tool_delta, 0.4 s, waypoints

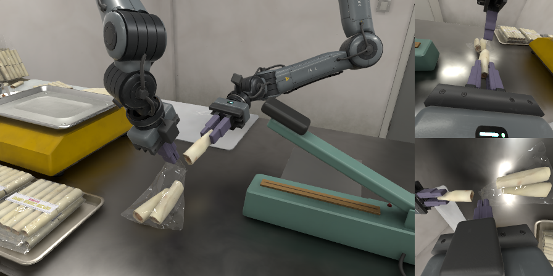R -77 333 602, 25 88 40, -47 47 -75, 2. L 9 334 710, -55 34 -76, -81 0 59, 17. Base. Camera 433, 0 43 90, 100 -1 0

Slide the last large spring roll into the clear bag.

R500500500500500500498 L503501562494504501498 B500500500
